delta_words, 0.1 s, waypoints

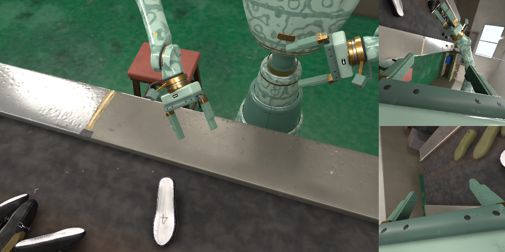R -21 824 564, 35 62 -70, -74 64 19, 110. L 240 685 656, -91 41 10, -39 -91 15, 110. Camera 2015, -4 82 57, 100 5 0

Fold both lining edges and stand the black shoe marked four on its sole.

R left 37 down 5 away 11 tipaway 5 ccw 7 tipleft 17 L left 1 tipaway 0
